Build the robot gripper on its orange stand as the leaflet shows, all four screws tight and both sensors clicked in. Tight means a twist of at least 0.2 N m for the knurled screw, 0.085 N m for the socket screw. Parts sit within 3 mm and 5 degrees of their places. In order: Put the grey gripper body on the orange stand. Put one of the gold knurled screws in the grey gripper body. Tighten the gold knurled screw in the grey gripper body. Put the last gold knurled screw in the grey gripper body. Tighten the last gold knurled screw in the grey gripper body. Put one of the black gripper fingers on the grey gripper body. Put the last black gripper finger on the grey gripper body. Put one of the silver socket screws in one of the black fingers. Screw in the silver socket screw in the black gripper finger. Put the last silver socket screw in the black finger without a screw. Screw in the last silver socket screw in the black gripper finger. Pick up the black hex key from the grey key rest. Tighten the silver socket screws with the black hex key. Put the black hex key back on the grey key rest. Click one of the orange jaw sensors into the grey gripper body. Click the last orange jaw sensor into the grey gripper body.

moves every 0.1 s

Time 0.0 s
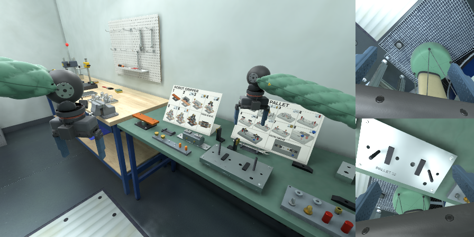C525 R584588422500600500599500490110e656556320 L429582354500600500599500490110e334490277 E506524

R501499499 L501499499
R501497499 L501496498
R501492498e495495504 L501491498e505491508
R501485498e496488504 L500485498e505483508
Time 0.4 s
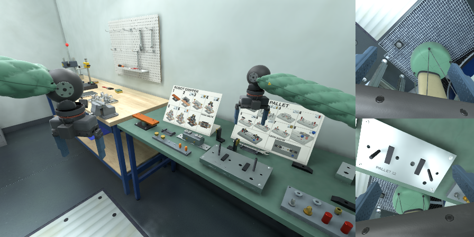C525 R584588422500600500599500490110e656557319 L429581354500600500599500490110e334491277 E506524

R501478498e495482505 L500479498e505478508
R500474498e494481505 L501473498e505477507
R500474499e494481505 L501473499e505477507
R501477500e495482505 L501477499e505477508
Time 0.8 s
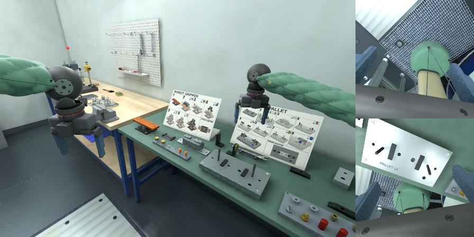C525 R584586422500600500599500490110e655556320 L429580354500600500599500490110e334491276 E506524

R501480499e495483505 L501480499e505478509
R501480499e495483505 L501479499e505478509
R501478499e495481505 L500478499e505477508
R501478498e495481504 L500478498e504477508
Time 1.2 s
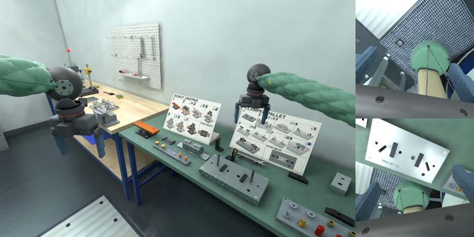C525 R584586422500600500599500490110e655557320 L429580354500600500599500490110e334491276 E506524

R501478498e495481504 L501478498e505477509
R501478498e495482505 L501478498e505478509
R501478499e495482505 L501478499e505478508
R501480499e495483505 L501479499e505478508
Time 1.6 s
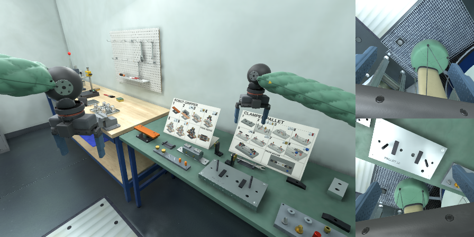C525 R584586422500600500599500490110e656556320 L429580354500600500599500490110e334491276 E506524

R501481499e495484505 L501481499e505479509
R501484498e495486505 L500484498e505480510
R500491498e496492505 L500491498e505485511
Le505493510
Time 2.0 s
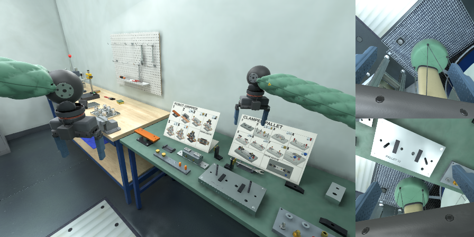C525 R584588421500600500599500490110e656557319 L429582354500600500599500490110e334490277 E506524

R501499499
hold
hold
hold
L501498498e501505511
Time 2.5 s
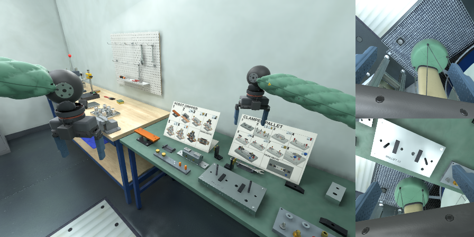C525 R584588421500600500599500490110e656556319 L429582354500600500599500490110e334490277 E506524

Le494518514
Le491526516
Le491527516
Le492526515
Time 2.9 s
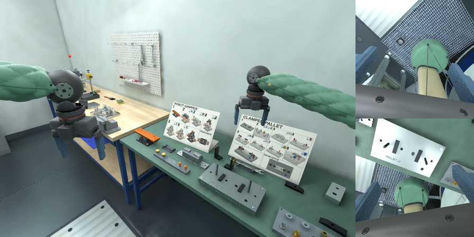C525 R584588422500600500599500490110e656556319 L429582354500600500599500490110e329501280 E506524

Le494524514
Le496523514
Le497521514
Le498520514
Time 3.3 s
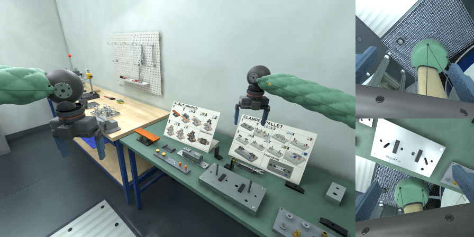C525 R584588421500600500599500490110e656556319 L429582354500600500599500490110e325512282 E506524

Le498519513
L501499498e499519513
Le500515512
hold
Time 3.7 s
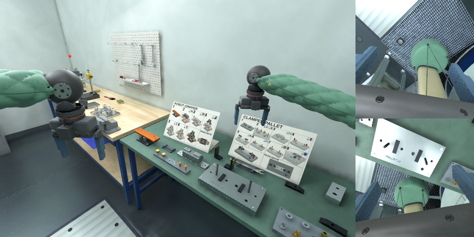C525 R584588421500600500599500490110e656556319 L429582354500600500599500490110e322522285 E506524

hold
hold
hold
B501501499
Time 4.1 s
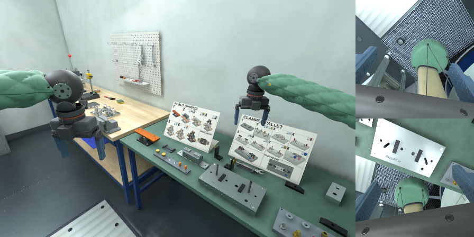C525 R584588421500600500599500490110e656556319 L429582354500600500599500490110e322522285 E506524

B503504498
B505507496
B508510494
B511514493
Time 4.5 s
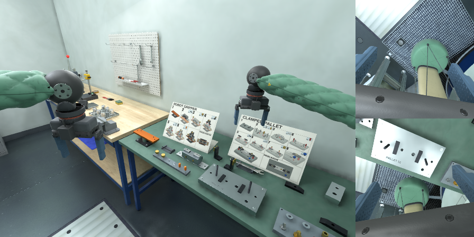C525 R584588422500600500599500490110e655556320 L429582354500600500599500490110e322522286 E506524

B513517491
R499499499 B515520489
B518523487
B520525486
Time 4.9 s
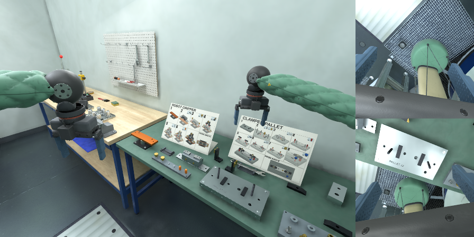C525 R584588422500600500599500490110e656556320 L429582354500600500599500490110e322522285 E506524

B523528484
B524530483
B526533481
B528536480
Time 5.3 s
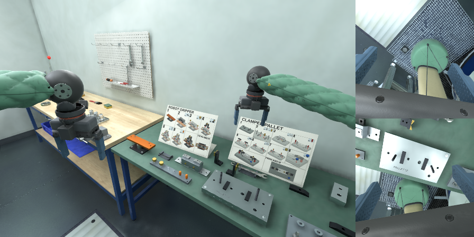C525 R584588422500600500599500490110e655556320 L429582354500600500599500490110e322522286 E506524

B528537480
B530538478
B532539477
B533541477
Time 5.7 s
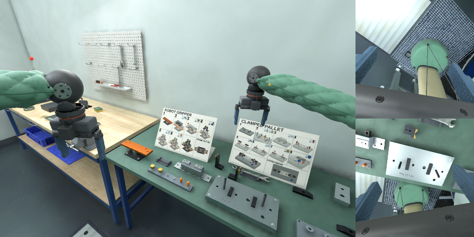C525 R584588422500600500599500490110e656556320 L429582354500600500599500490110e322522286 E506524

B533542477
B534543476
B536545475
B536544475
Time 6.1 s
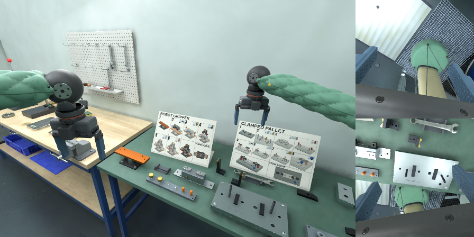C525 R584588422500600500599500490110e656556320 L429582354500600500599500490110e322522285 E506524

B535544475
B534544475
B534543476
B534543476
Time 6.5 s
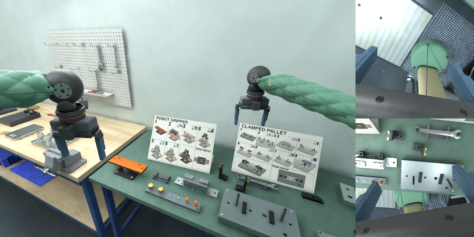C525 R584588421500600500599500490110e656556319 L429582354500600500599500490110e323522285 E506524

B533541476
B533541477
B531539479
B530537479
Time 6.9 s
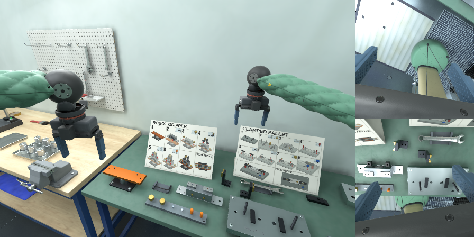C525 R584588421500600500599500490110e656556319 L429582354500600500599500490110e323522285 E506524

B528535479
B527534481
B525532482
B522528484
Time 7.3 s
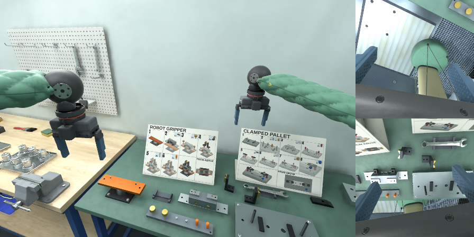C525 R584588421500600500599500490110e656556319 L429582353500600500599500490110e323522285 E506524

B521526485
B519524487
B516522488
B514518490
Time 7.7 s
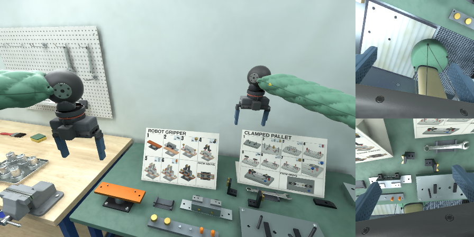C525 R584588421500600500599500490110e656556318 L429582353500600500599500490110e323522285 E506524

B512515491
B509511494
B506508496
B504505497
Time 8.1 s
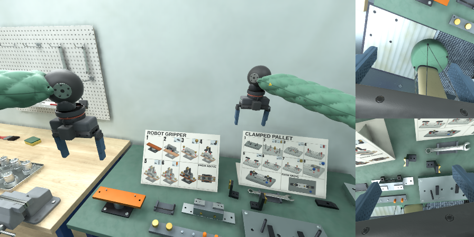C525 R584588421500600500599500490110e657556318 L429582353500600500599500490110e323522284 E506524

hold
hold
hold
hold
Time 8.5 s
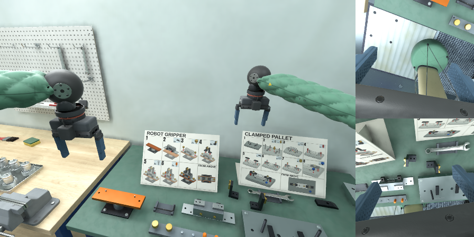C525 R584588421500600500599500490110e656556319 L429582354500600500599500490110e322522285 E506524

hold
E501510
E504535
E507565
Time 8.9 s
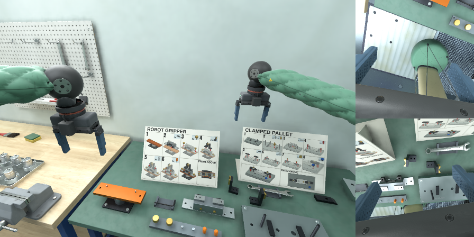C527 R585587421500600500599500489110e656555319 L429581354500600500599500489110e322521286 E506527

E509585
E509584
E507562
hold
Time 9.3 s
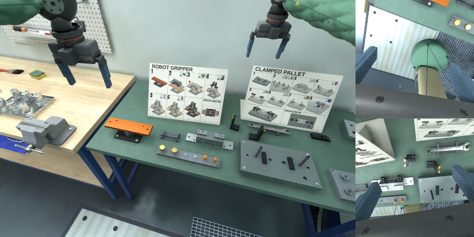C547 R592579421500600500599500486110e660548316 L434573360500600500599500486110e325513295 E508546

hold
hold
hold
hold
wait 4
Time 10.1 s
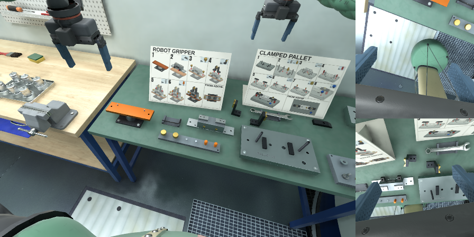C550 R593578421500600500599500485110e660547315 L435572361500600500599500485110e325512297 E508549

L500498499
L498499499
L497499499
L497498499500499499500
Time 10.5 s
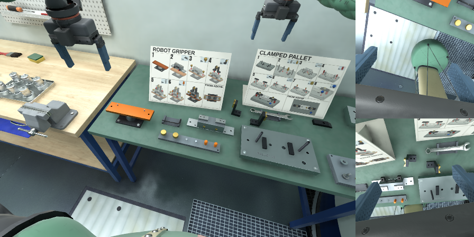C550 R593578421500600500599500485110e660547315 L434572361500600500599500485110e325513296 E508549

L496498499e501498501
L495499499e501496500
L495499499501499499500e502497500
L494499499e500499499
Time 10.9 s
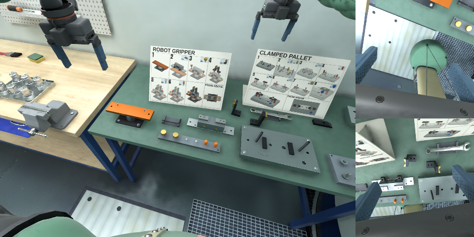C550 R593578421500600500599500485110e660547315 L431572361502600500599498487110e323514294 E508549

L493498499500499499500e500499499
L492499500500499499500e499500498
L492500500500499498500e498501497
L491500500500499498500e498501497
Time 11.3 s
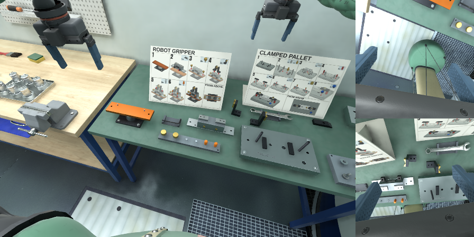C550 R593578421500600500599500485110e660547315 L427573362505600500599496488110e321516290 E508549

L491500500500498498500e498502497
L490500499e498501496
L490500499501499498500e498500494
L490501500501499497500e498501494
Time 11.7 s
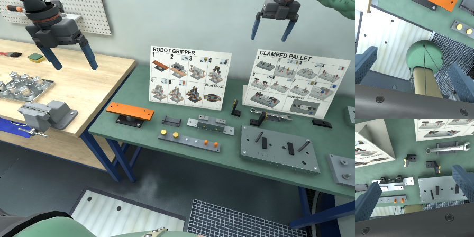C550 R593578421500600500599500485110e660547315 L423574362508600501599492490110e318519285 E508549

L490502499500499497500e497505495
L489502499500499498500e498504496
L489503500500499497500e498503495
L490504499500499497500e497506495
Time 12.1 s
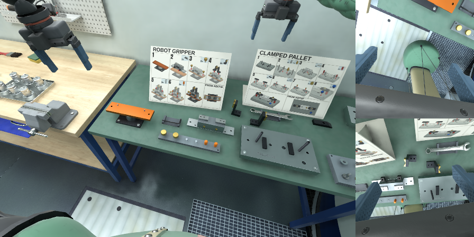C550 R593578421500600500599500485110e660547316 L418576363513599501599487492110e315524280 E508549

L490504499500499497500e497506495
L490504499501499496500e498506494
L491505499501499496500e497506493
L492506499500499496500e497507495
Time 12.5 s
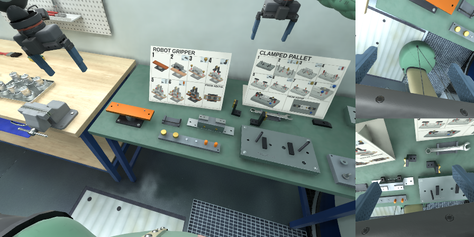C550 R593578421500600500599500485110e660547316 L413578363518598502598482493110e312532275 E508549

L492506500500500495500e498508496
L493507500501500495500e498508495
L494508500501500495500e498507495
L496509500500500495500
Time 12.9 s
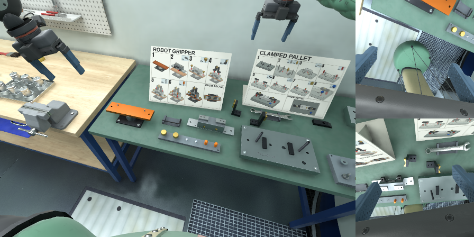C550 R593578421500600500599500485110e660547316 L410583364526596502596474493110e310542271 E508549

L497509499500501495500
L498510499501502494500
L500510499501501494500
L502511500500502494500
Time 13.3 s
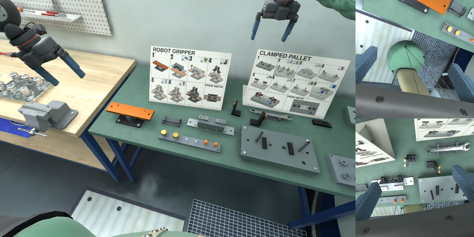C550 R593578421500600500599500485110e661547316 L410588365535594502593465491110e310555268 E508549

L504511500500503494500
Re495502505 L506511501501503494500e502516505
L509511502501503494500e503525508
L512512504502504493500e504526509
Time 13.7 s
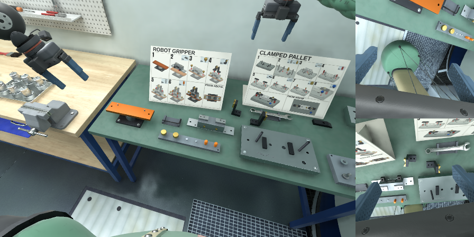C550 R593578421500600500599500485110e660547316 L412592367543590502590458487110e310565269 E508549

L516515504501504492500e504518510
L516513502501504493500e504508511
L517511503502505494500e505515513
L520509504502505494500e509528518
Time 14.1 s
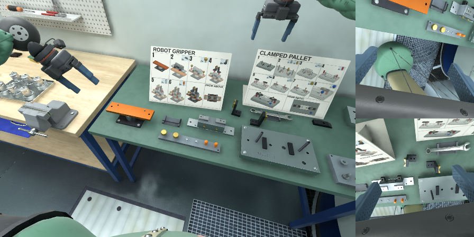C550 R593578421500600500599500485110e661547316 L420599370552585500584449479110e312569272 E508549

L524509505502505493500e512538521
L526509505502506493500e514540523
L527508505502507494500e515538525
L530506505503507494500e517535527
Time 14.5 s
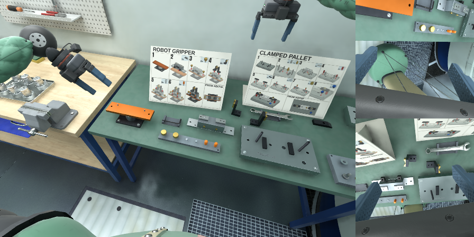C550 R593578421500600500599500485110e660546316 L431603373560580496576442470110e316580279 E508549

L532505505503507494500e518532528
L534504505503507494500e519528529
L536504504503508495500e520526531
L537503504503508495500e522523533
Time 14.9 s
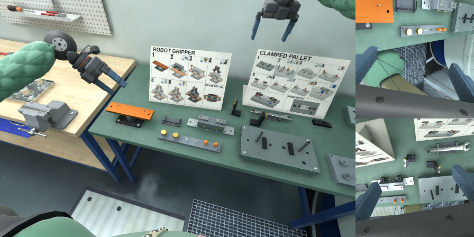C550 R593578421500600500599500485110e660546315 L446606375565575492567438460110e322590290 E508549

R501499498 L538501503503508495500e522520533
L539500502503509496500e523517534
L539499501504509496500e524515534
L541498501504509496500e526512536
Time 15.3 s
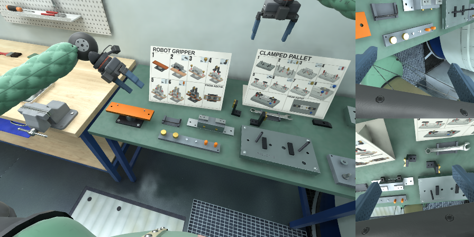C550 R593578421500600500599500485110e660546315 L463607377569571487556436448110e330595302 E508549

L541498500504510497500e526509537
L542497498504510498500e527505538
L542496497504510498500e528503537
L542495496505510498500e528500536
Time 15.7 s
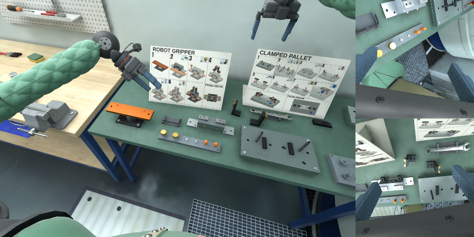C550 R593578421500600500599500485110e660546315 L481606376569570480545437436110e340596317 E508549

L541495495505510498500e529498536
L541495494505510499500e529495536
L539495493505510500500e530492535
L538495492505510500500e530490534
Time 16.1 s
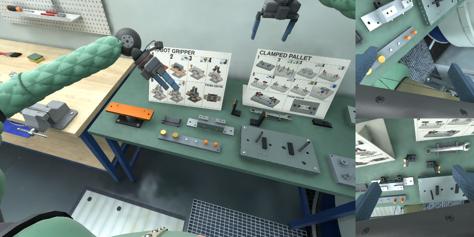C550 R593578420500600500599500485110e660546315 L498605374566571475534442426110e350593331 E508549

L537496491505510500500e531488533
L536496491505510501500e531487532
L533496491505510502500e531483531
L531497490506510502500e530481529
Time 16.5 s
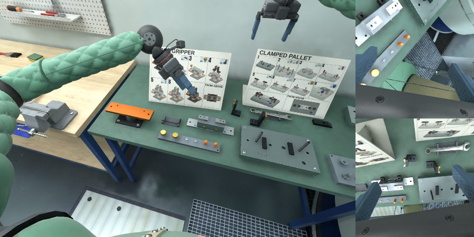C550 R593578420500600500599500485110e660546315 L513604370560574470523449417110e362586344 E508549

L529498490506509502500e530479527
L527498490505509502500e529479525
L526499490506509503500e530478524
L523500491506509503500e529475522
